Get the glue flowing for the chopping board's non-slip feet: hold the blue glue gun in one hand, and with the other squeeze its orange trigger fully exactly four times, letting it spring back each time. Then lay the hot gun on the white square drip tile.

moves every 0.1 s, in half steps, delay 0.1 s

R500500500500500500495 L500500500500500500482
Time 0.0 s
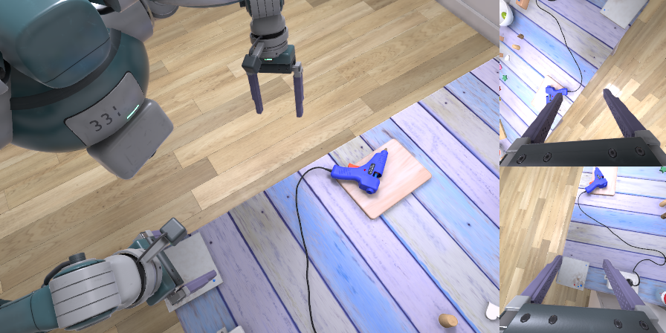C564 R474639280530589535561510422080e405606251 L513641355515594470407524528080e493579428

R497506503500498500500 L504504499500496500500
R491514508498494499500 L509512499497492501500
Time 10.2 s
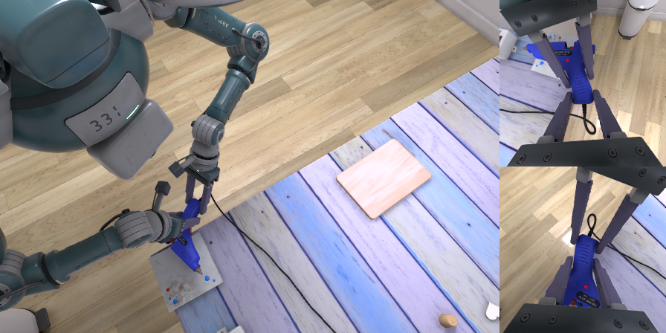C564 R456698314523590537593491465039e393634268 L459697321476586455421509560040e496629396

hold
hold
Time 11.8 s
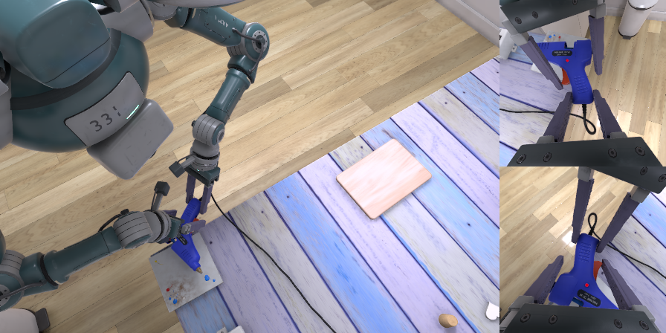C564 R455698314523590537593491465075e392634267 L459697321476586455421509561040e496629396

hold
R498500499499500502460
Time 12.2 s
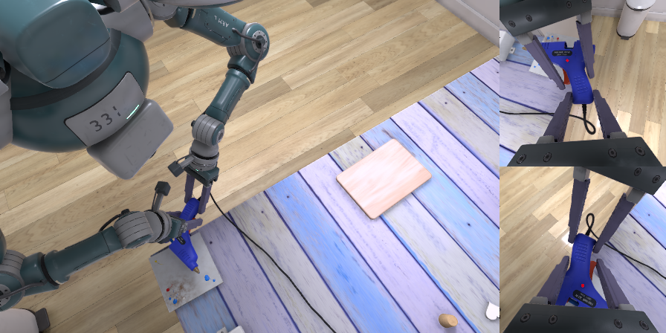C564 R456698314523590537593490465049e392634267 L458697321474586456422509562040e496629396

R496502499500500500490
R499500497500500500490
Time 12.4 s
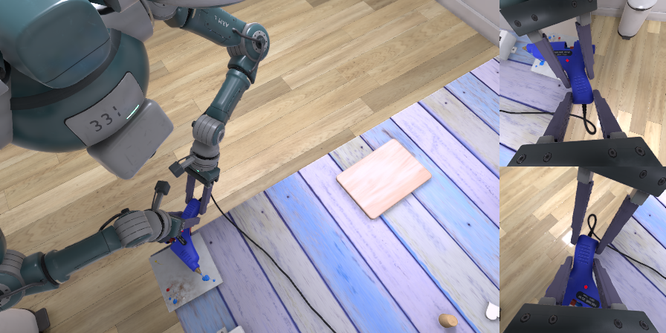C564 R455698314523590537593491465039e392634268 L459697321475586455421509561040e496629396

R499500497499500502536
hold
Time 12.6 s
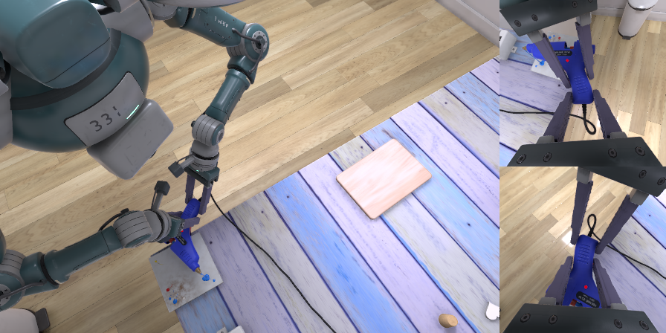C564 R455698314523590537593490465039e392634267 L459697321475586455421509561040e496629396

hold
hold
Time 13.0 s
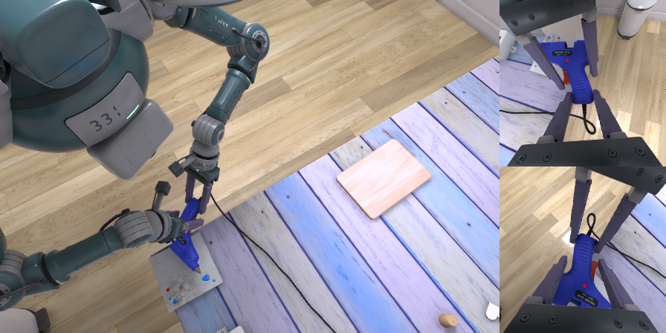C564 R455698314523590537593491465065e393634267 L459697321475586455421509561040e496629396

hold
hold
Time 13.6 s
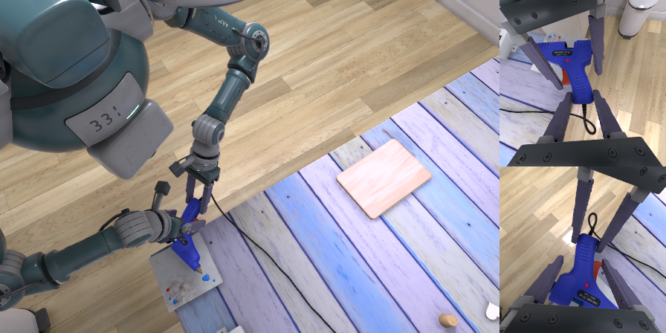C564 R455698314523590537593491465075e393634267 L459697321476586455421509561040e496629396

hold
R498502499500500500460
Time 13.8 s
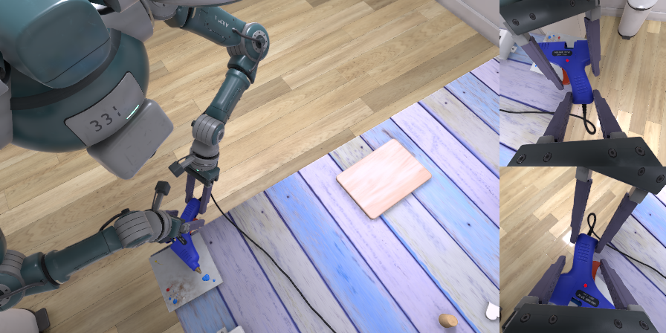C564 R456698314523590537593491465059e393634267 L458697321475586456421508561040e496629396

R496502501502500501460
R496502501502500501460
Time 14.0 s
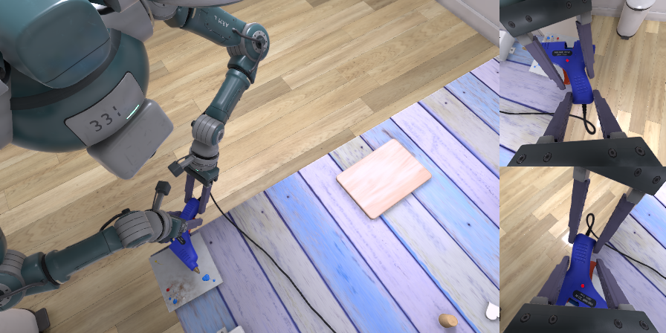C564 R456698314523590537593491465049e393634267 L458697321475586456422509562040e496629396

R497500497500500500490
R499500497500500500490
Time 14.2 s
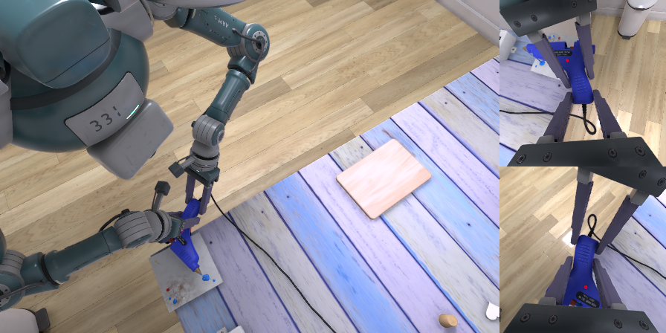C564 R455698314523590538593491465039e392634267 L459697321475586455421509561040e496629396

R499500497499500502536
R499502497
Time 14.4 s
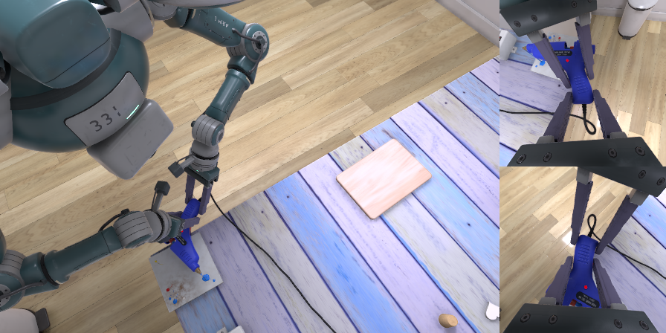C564 R455698314523590538593491465039e393634267 L459697321475586455421509561040e496629396

hold
hold
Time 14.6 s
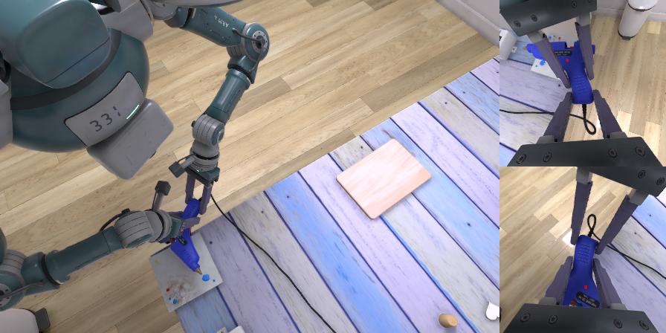C564 R456698314523590537593491465047e393634267 L458697321475586455421509561040e496629396

hold
hold
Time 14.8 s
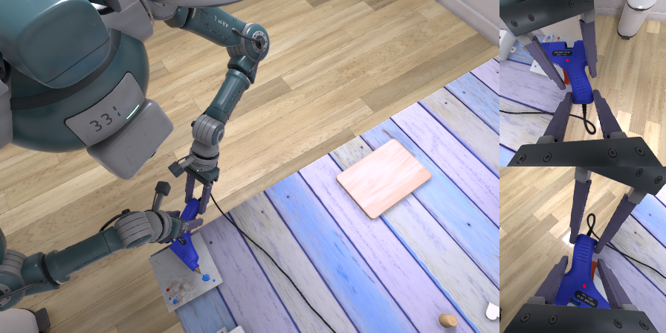C564 R455698314523590537593491465062e393634267 L458697321475586456421509561040e496629396

R497500501500500500500
L500498500
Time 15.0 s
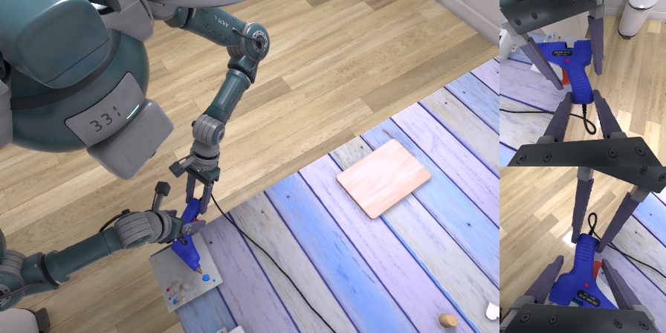C564 R455698314523590537593491465075e392634267 L459697321476586455421509561040e496629396

R500500500500500500460
R500500500500500500460
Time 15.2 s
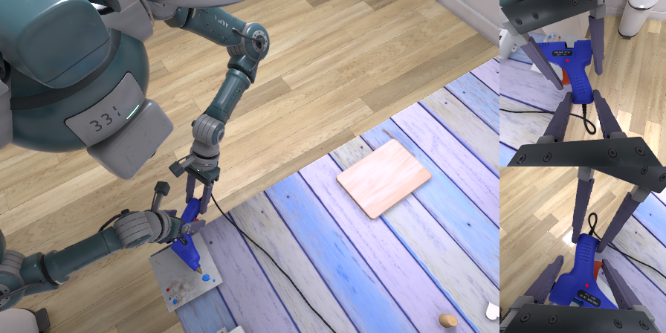C564 R455698314523590537593491465075e392634267 L459697321476586455421509561040e496629396

R501500498500500500460
hold
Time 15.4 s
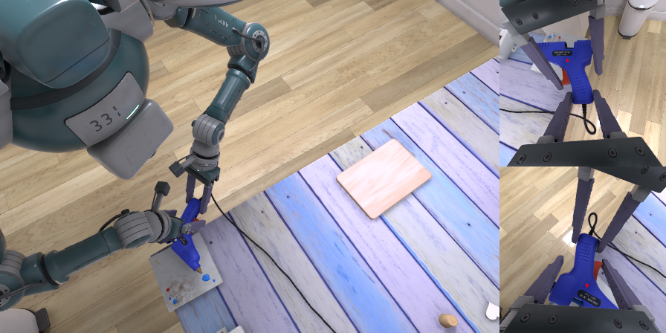C564 R455698314523590537593491465067e392634267 L459697321475586455421509561040e496629396

R497500501500500500460
R495500503500500500460
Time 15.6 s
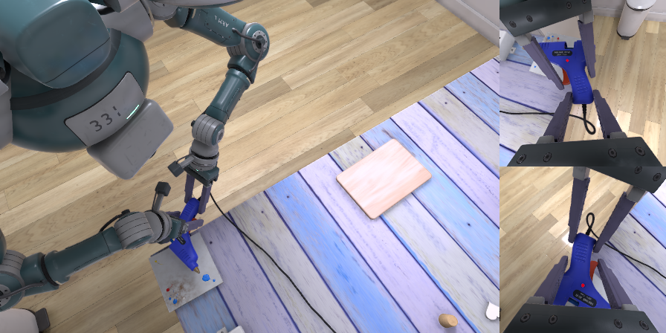C564 R456698313523590537593491465054e393633267 L458697321474586456422508562040e496629396

R496500501499500502490
R499502497499500502490
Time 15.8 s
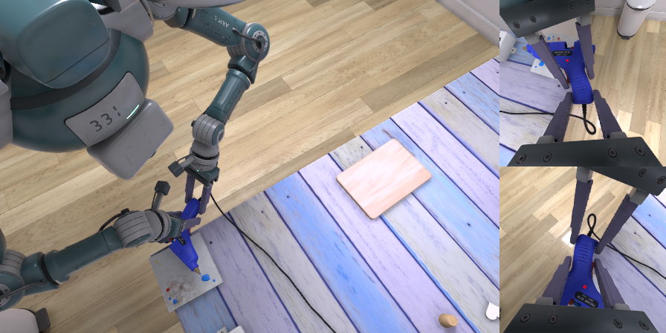C564 R455698314523590537593491465040e392634267 L459697321475586455421509561040e496629396

R499502497500500500490
R496502499500500500490
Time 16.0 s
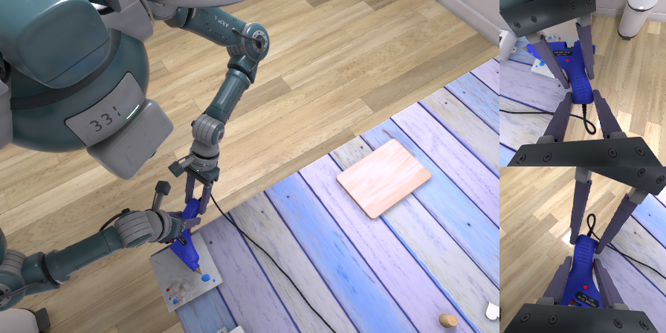C564 R456698314523590537593491465043e393634268 L459697321475586455421509561040e496629396

R496500499500500500490
R499500497499500502490
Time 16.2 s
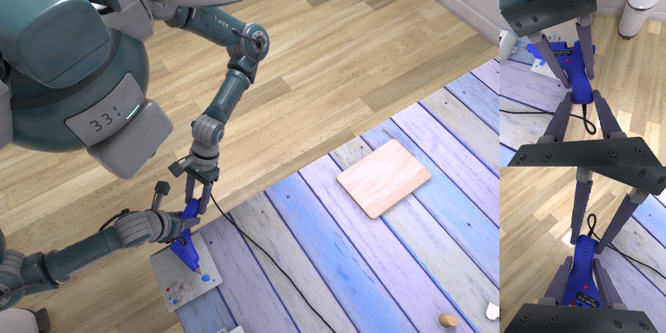C564 R455698314523590537593491465040e392634268 L459697321475586455421509561040e496629396

R499500497499500502490
R499500497500500500490
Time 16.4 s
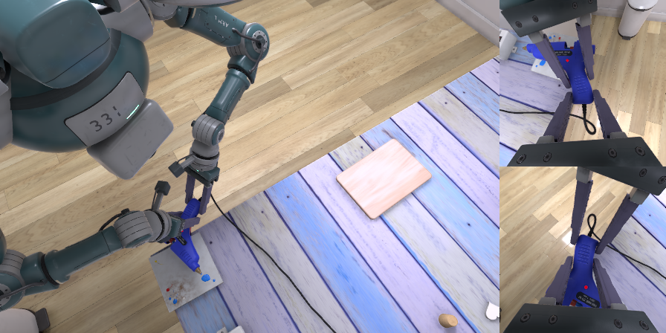C564 R455698314523590537593491465039e393634268 L459697321475586455421509560040e496629396

R497500497500500500490
hold
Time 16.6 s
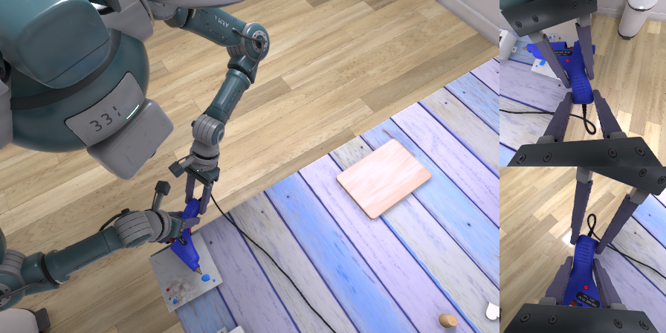C564 R455698314523590537593491464039e392634267 L459697321475586455421509561040e496629396

hold
hold
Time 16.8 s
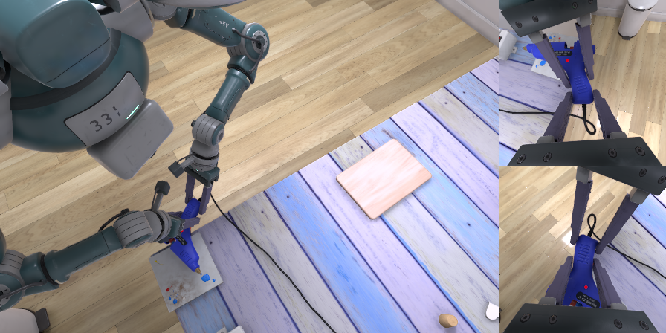C564 R455698314523590537593491464039e392634267 L459697320475586455421509561040e496629396

hold
R500500500
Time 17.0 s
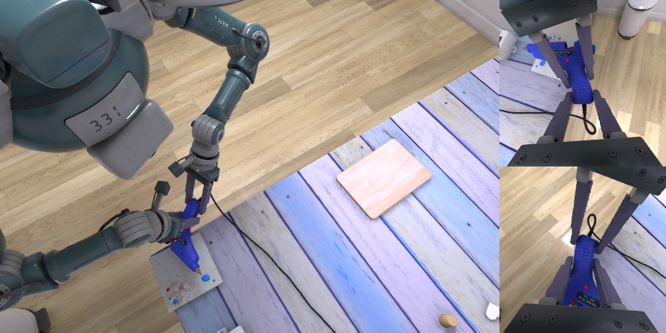C564 R455698314523590537593491464039e392634267 L459697320475586455421509561040e496629396

hold
hold
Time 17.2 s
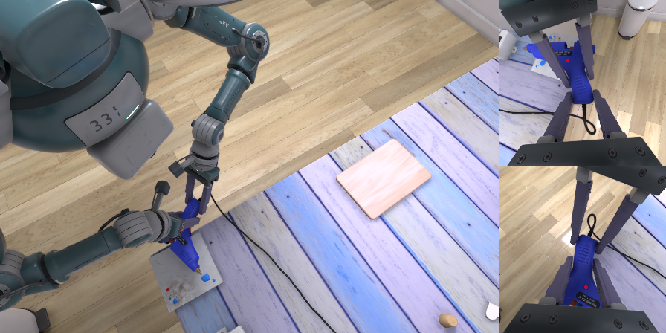C564 R455698314523590537593491464039e392634268 L459697321475586455421509561040e496629396

hold
hold
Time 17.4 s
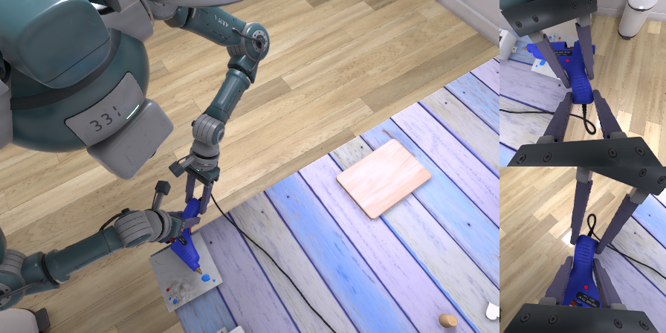C564 R456698314523590537593491464039e393634268 L459697321475586455421509561040e496629396

R500500500
hold
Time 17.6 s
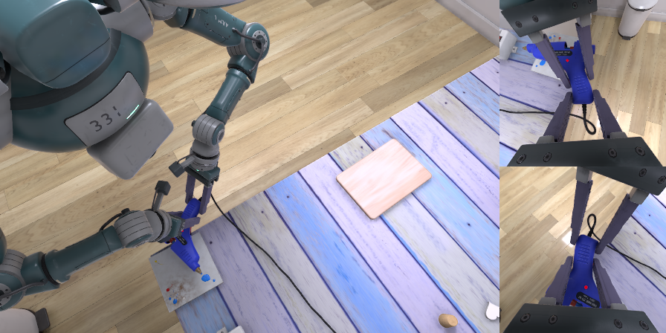C564 R456698314523590537593491464039e393634268 L459697321475586455421509561040e496629396

hold
hold
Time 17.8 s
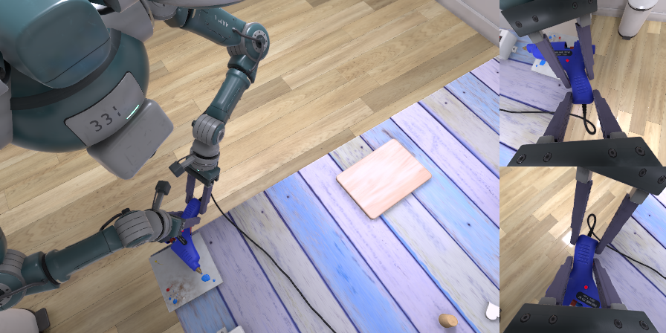C564 R456698314523590537593491464039e393634268 L459697321475586455421509561040e496629396

R498500499500500500537
hold
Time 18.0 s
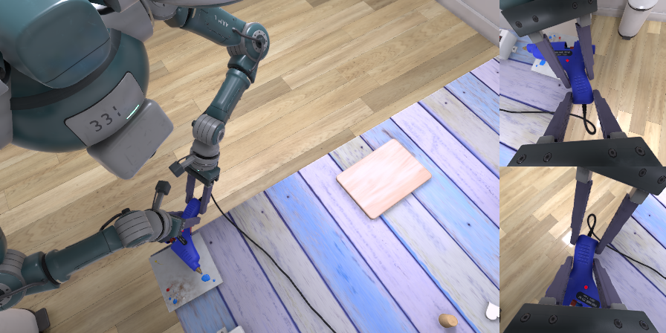C564 R456698314523590537593491464039e393634268 L459697321475586455421509561040e496629396

hold
hold
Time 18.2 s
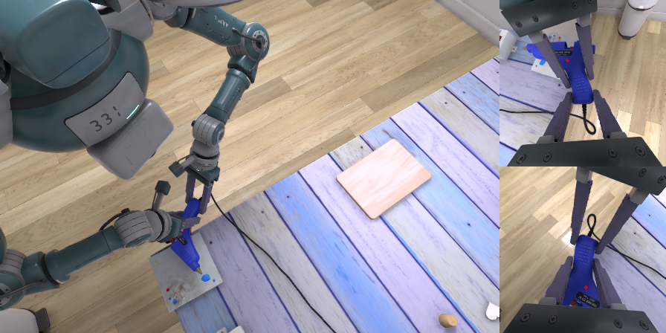C564 R456698314524590537593490464043e392634268 L459697321475586455421509561040e496629396

hold
hold
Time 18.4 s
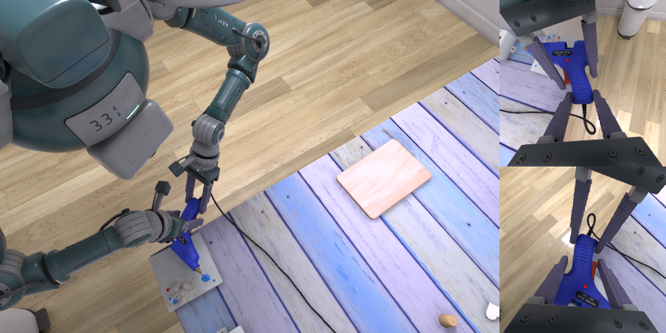C564 R456698314523590537593491464067e392634268 L459697321475586455421509561040e496629396

hold
hold
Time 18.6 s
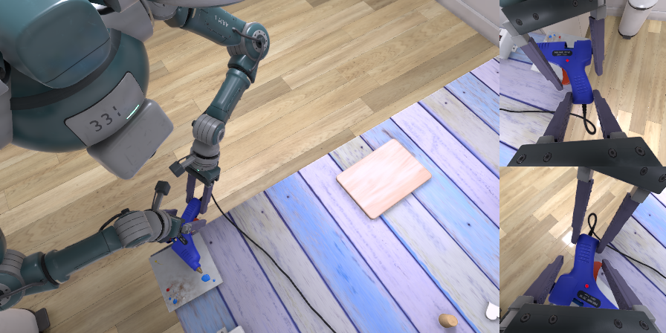C564 R455698314523590537593491464076e392634268 L459697321476586455421509560040e496629396

R501498498
R496486492
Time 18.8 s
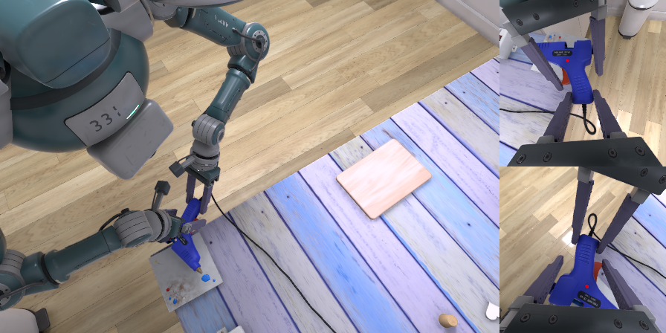C564 R455698314523590537593491464076e392634268 L459697321476586455421509560040e496629396

R491472484
R478450470 L499498491499506502500
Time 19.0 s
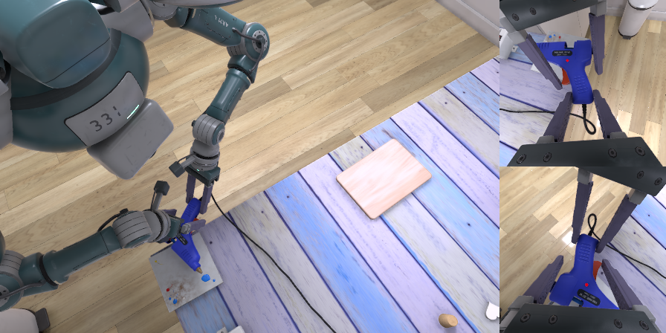C564 R455696313523590537593491464076e392633267 L459697321476586455421509561040e496629396

R466438457 L497496482501512504500
R446448440 L497492465504524508500
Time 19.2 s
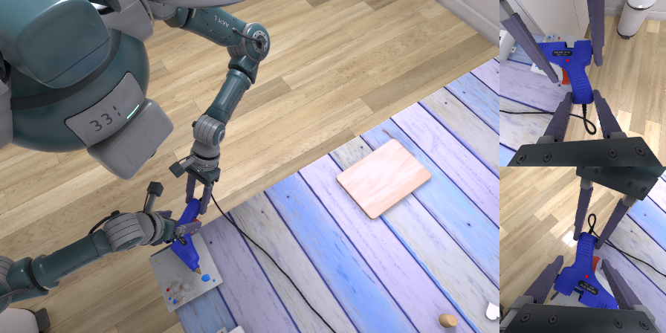C564 R452689309524590537593490464076e388629262 L459697320473586457423508564040e497629394

R431472429 L493492451507536511500
R422488419 L492502441508546513500
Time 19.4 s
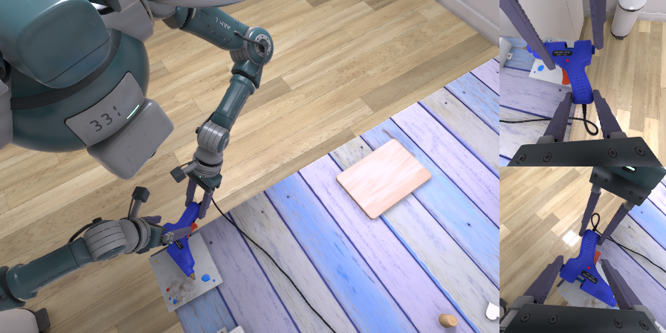C564 R447686304524590537593490464076e385626260 L459696317468586461428505569040e498628391

R421492421 L493514439508548515500
R421492421 L494534448506538513500
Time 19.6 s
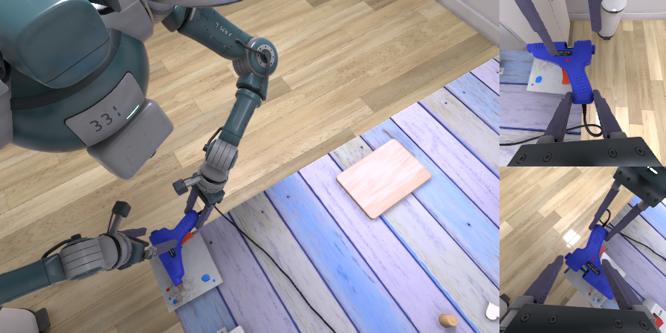C564 R439685296524590537593490464076e376620257 L458697311458586470440499580040e500627381

R421492421 L497550459503526509500
R429494428 L499552478
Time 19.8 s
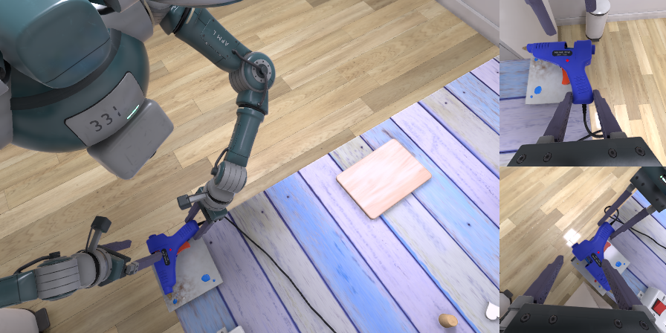C564 R432684288524590537593490464076e368612256 L457701305451584478451495587040e498627370

R440494440 L501540490
R457496458 L503522497498500499500
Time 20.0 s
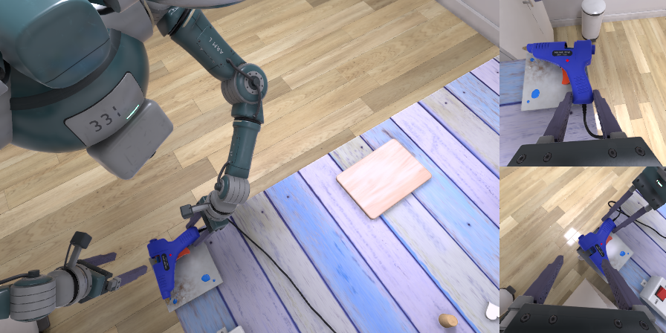C564 R425684281524590537593490464076e362605256 L457706304449584480454494589040e494629365

R471498473
R486500485
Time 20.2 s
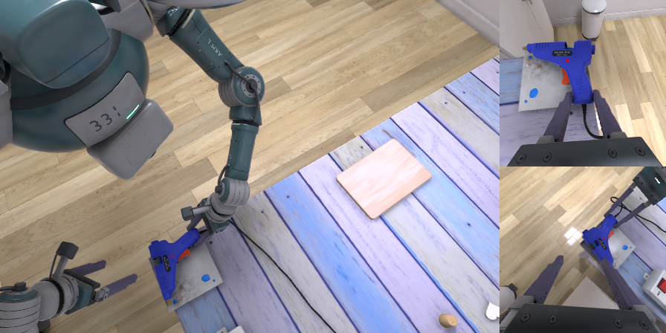C564 R421683278524590537593490464076e359601256 L457707303449584479454494589040e492630364

hold
hold
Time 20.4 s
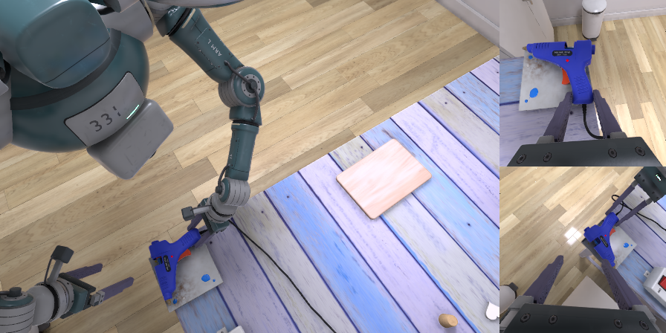C564 R419683276524590537593490464076e358600256 L457707303449584479454494589040e492630364

hold
L500502500
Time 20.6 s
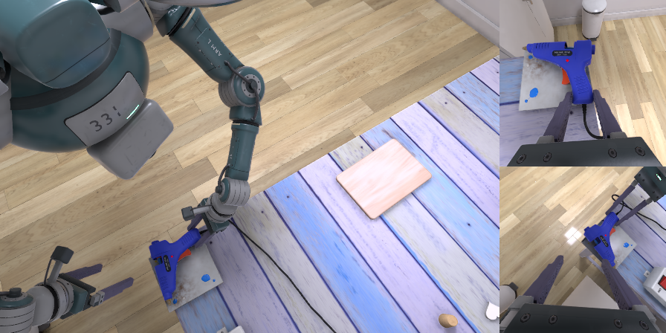C564 R419683276523590537593491464076e358600256 L457707303449584479454494589040e492630364

L500506500499500502500
L500508500499500504500
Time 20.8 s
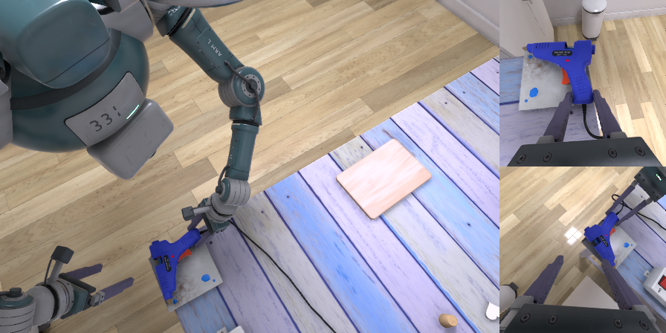C564 R419683276523590537593491464076e358600256 L457708303449584479454494589040e492630364

L500510500499500504500
L500510500499500504500
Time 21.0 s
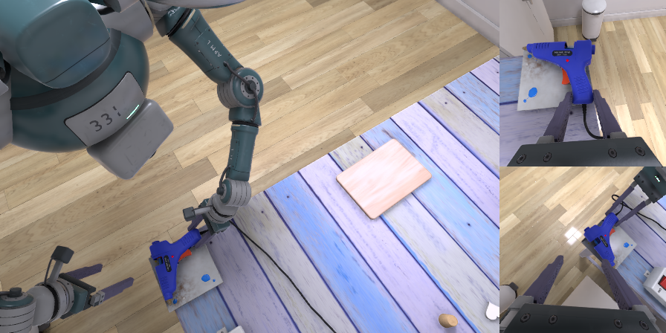C564 R419683276523590537593491464076e358600256 L457709303448583479454494589040e491631364

L500512500
L500510500
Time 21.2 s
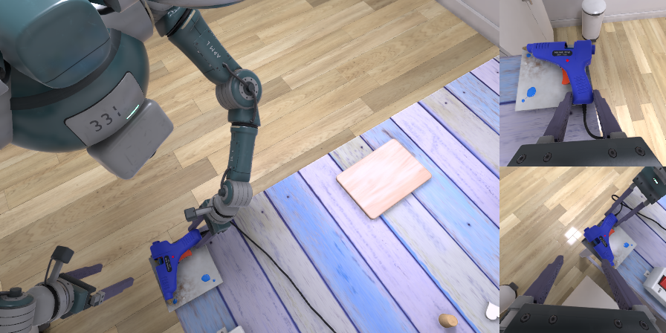C564 R419683276523590537593491464076e358600256 L457710303447582479454493589040e491631363

L500500500
hold
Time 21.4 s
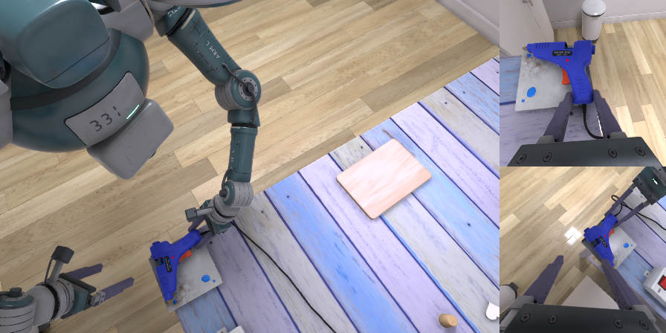C564 R420683276523590537593491464076e358600256 L457710303447582479454494589040e490632363

L499500502
hold
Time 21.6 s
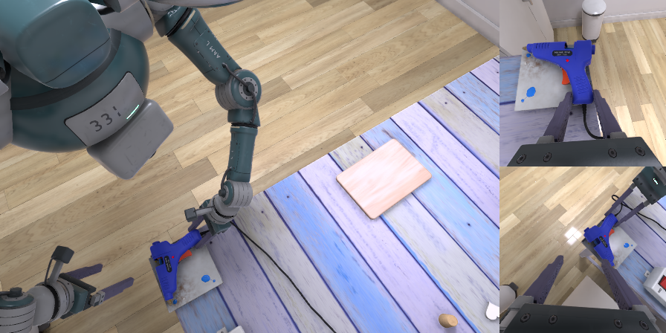C564 R420683276523590537593491464076e358600256 L457710303447582479454493589040e491631363

hold
hold
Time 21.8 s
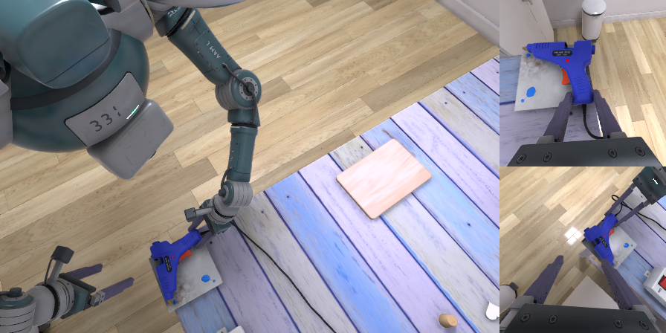C564 R419683276523590537593491464076e358600256 L457710303447582479454494589040e491631363

L500500500502500501510
L500498500502500501516
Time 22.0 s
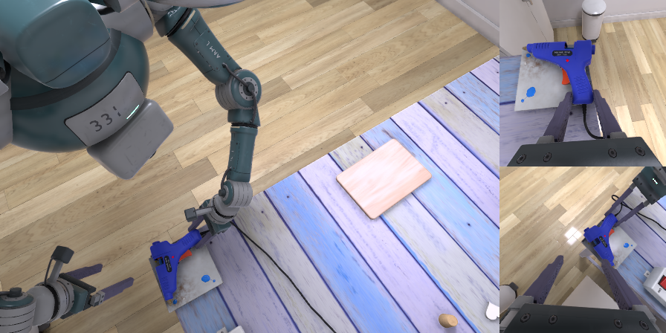C564 R419683276523590537593491464076e358600256 L457710303447582479454493589040e491631363

hold
hold
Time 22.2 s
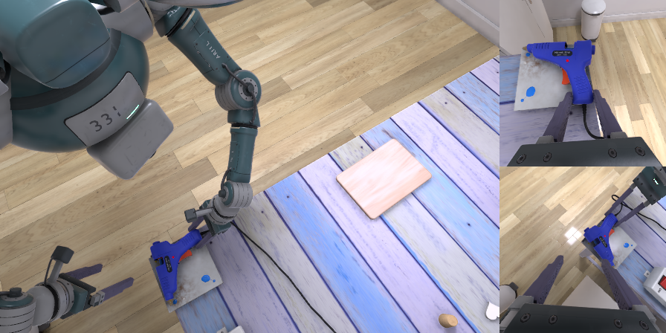C564 R419683276523590537593491464076e358600256 L457710303447583480454493589045e491631363

hold
L500498500
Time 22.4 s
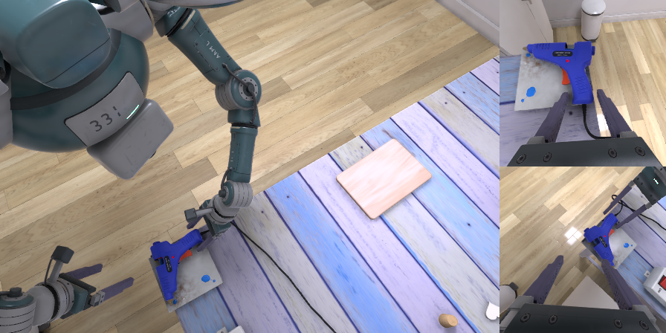C564 R419683276523590537593491464076e358600256 L457710303447582480454493589056e491631363

L502490501
L504478501500500500524
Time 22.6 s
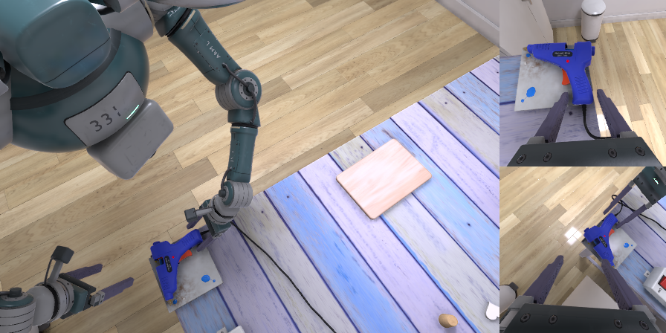C564 R419683276523590537593491464076e358600256 L457709303447582479454493589056e491631363

L508458503
L511438506
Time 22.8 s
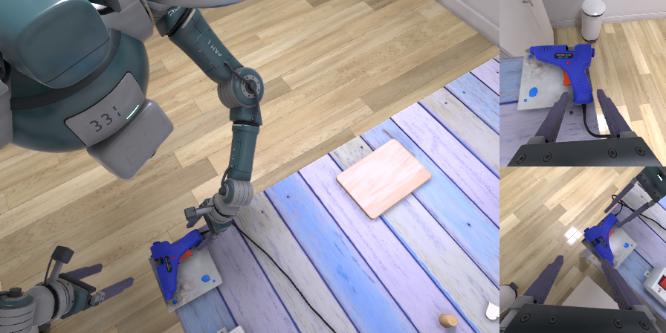C564 R419683276523590537593491464076e358600256 L458705303447582479454493589056e493630365

L519418506
L523410508
